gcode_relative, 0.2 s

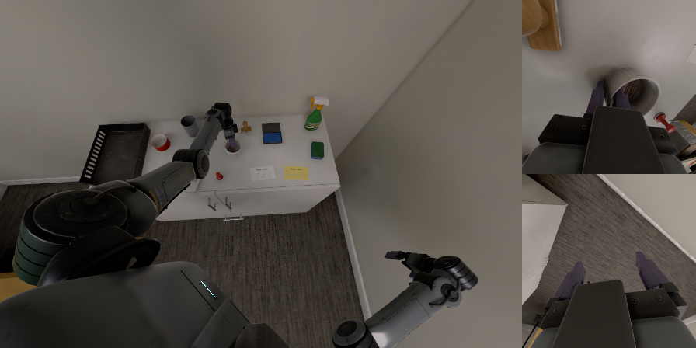R 524 -430 72, 0 0 -100, 0 -100 0, 94. L 498 508 20, -11 -24 -96, -59 -76 26, 21. Camera 203 38 857, 29 25 -92, 66 -75 0

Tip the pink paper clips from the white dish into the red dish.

T1 G91 G1 X-0.1 Y0.0 Z0.0
T2 G91 G1 X0.1 Y0.3 Z2.5 A-1.8 B-6.2 C3.8 S21.0
